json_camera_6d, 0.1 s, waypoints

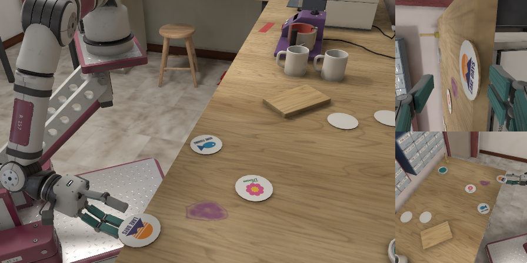R -174 188 786, 92 38 -11, -23 74 63, 68. Camera 630, -2 -82 -58
{"arm": {"position": [-0.174, 0.188, 0.786], "rotation": [-0.316, 0.554, -0.770, -0.229, 0.743, 0.629], "gripper": 0.068}}

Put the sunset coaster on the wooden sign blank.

{"arm": {"position": [-0.159, 0.191, 0.782], "rotation": [-0.321, 0.552, -0.770, -0.240, 0.739, 0.630], "gripper": 0.068}}
